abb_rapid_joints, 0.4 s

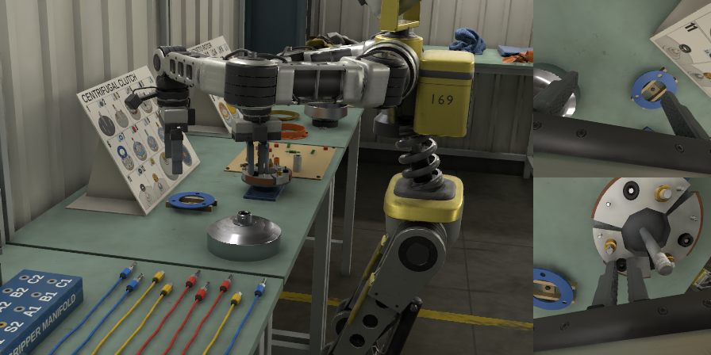R joints 78 11 -89 103 -100 89 -29, 350 35 63, -2 4 -100, -87 -50 0, 13. L joints 96 53 -95 97 -86 89 -106, 467 261 135, 0 0 -100, 50 -86 0, 110. Torso joints 430. Base. Camera -89 1574 560, 25 -92 -31, -96 -27 3
T_ROB_R: MoveAbsJ [78.1,11.5,-88.7,102.8,-100.5,89.2,-29.1], vmax, fine, tool0;
T_ROB_R: g_MoveTo 13.1;
T_ROB_L: MoveAbsJ [96.1,52.5,-95.3,96.7,-86.3,89.3,-105.8], vmax, fine, tool0;
T_ROB_L: g_MoveTo 109.8;
Set_torso [429.5];
Set_base [0.0,0.0,0.0];

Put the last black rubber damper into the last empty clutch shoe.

T_ROB_R: MoveAbsJ [77.9,11.5,-89.0,102.6,-100.8,88.9,-29.2], vmax, fine, tool0;
T_ROB_R: g_MoveTo 0.5;
Set_base [-0.1,0.0,0.0];
